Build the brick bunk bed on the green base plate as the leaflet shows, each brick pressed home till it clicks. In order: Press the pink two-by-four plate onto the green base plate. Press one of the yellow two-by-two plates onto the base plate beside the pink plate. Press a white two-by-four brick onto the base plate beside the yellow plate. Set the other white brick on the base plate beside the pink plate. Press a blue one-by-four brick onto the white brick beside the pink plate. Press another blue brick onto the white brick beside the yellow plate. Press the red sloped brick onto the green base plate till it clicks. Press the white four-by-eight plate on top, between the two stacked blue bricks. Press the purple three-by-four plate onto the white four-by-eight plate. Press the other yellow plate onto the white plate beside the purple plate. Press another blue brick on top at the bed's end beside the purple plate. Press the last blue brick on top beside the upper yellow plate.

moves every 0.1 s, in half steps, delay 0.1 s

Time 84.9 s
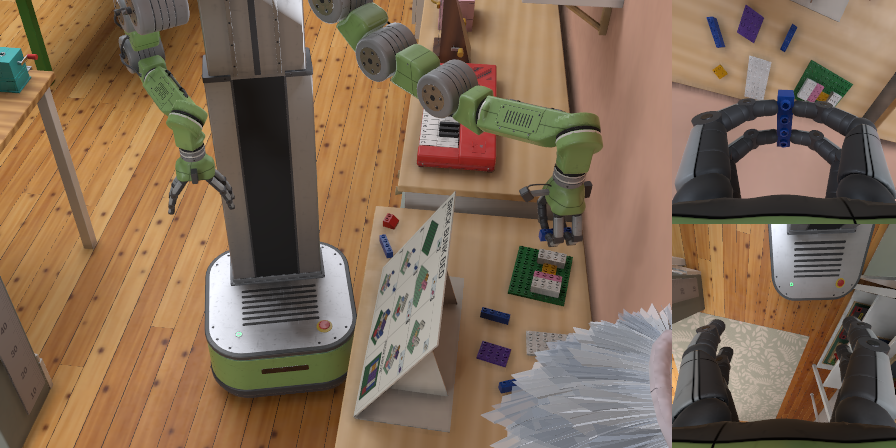C543 R410829626500600500599500510126t518426647i518574647m482574647r482426647e373762694 L604783543500600500489500599011t518514629i518487629m482487629r482514630e551730598

R498462502e500460500 L498460502e500462500
R498462502e500462500 L498458502e500460500
R498462500e502462500 L498458500e500460500
R498462500e502462500 L498460500e500462500
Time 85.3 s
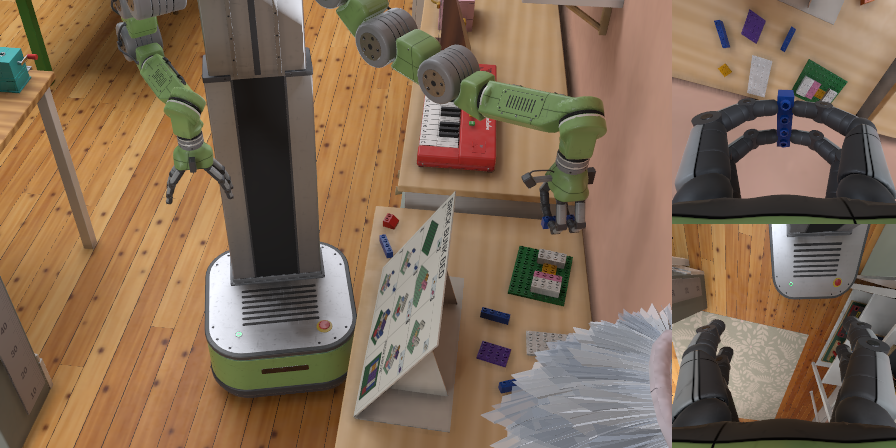C543 R410821626500600500599500511126t518426647i518574647m482574647r482426647e373753694 L604774543500600500489500599011t518514629i518487629m482487629r482514630e552722598

R498462502e500462500 L496458503i499512493m499514492r499485491e498462500
R498462502e500462500 L496460503t501493497i499512494m499514492r499485491e498462500
R498460500e500462498 L498458502i499512494m499514492r499485491e500460500
R498460502e500462500 L498458502i499513494m499514492r499485491e500460500
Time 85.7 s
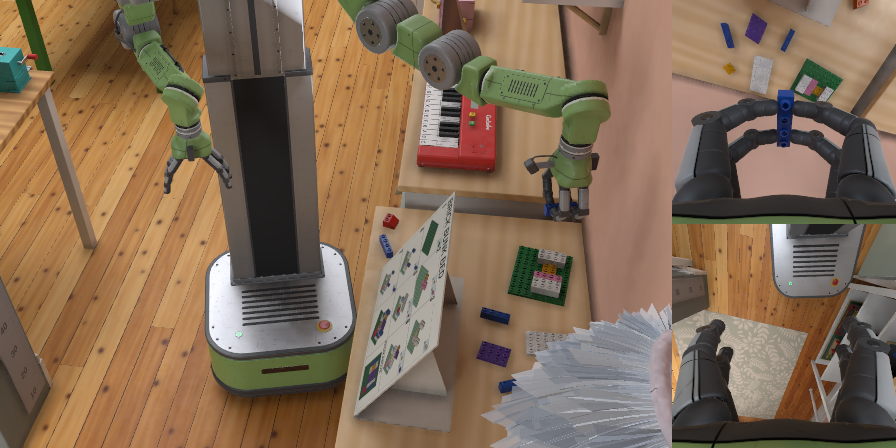C543 R410812626500600500599500510126t518426647i518574647m482574647r482426647e373744694 L604766543500600500489500599011t519514630i518487630m482487629r482514630e551713598

R498462502e500462500 L498460502i499513493m499514492r499485491e500462500
R498464502e502464500 L496462503e498464500
R498468500e502466500 L496466501e498464500
R498476500e502466498 L496474503e498468500
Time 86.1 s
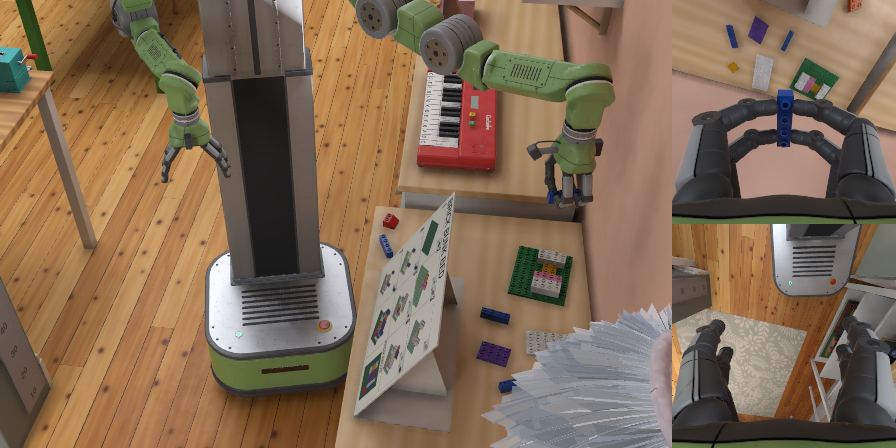C543 R410805626500600500599500511126t518426647i518574647m482574647r482426647e373736694 L604759543500600500489500599011t519514630i518487630m482487629r482514630e551705598

R498484502e500476500 L498480502e500478500
R498490502e500488500 L498488502e500488500
hold
hold
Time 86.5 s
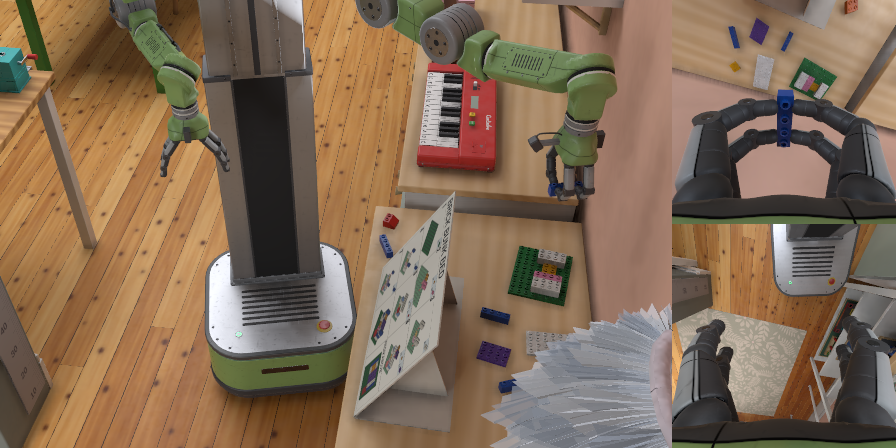C543 R410802626500600500599500511126t518426647i518574647m482574647r482426647e373733694 L604756543500600500489500599011t519514630i518487630m482487629r482514630e551702598

L498496502
hold
hold
L480498501500516500500
L461502498500534498500
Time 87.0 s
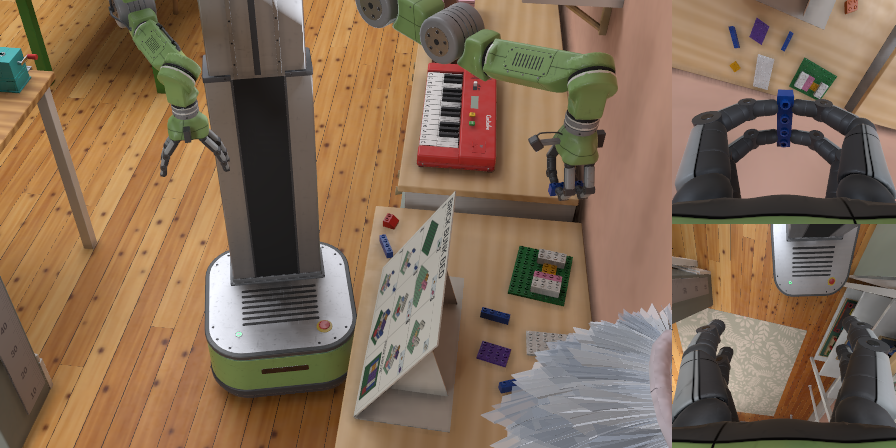C543 R410802626500600500599500510126t518426647i518574647m482574647r482426647e373733694 L602756543500600500498500600011t519514630i518487630m482487629r482514630e550703599

L451508498500550498500
L445512497500562500500
L447516497500564502500
L451518498502558502500
